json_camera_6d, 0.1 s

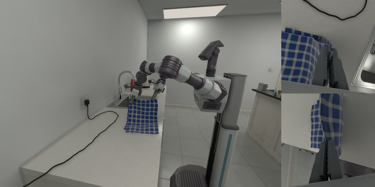R 87 56 950, -44 89 -8, -19 -1 98, 3. L -77 75 967, -36 83 42, 9 -41 91, 7. Camera 1387, 1 -97 -26
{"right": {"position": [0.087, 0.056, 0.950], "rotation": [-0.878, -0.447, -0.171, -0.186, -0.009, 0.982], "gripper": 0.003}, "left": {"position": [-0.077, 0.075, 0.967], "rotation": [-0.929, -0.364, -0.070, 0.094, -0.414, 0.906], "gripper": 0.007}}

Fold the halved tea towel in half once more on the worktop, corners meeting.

{"right": {"position": [0.091, 0.086, 1.000], "rotation": [-0.899, -0.400, -0.178, -0.175, -0.043, 0.984], "gripper": 0.000}, "left": {"position": [-0.073, 0.103, 1.013], "rotation": [-0.936, -0.345, -0.067, 0.091, -0.421, 0.903], "gripper": 0.005}}
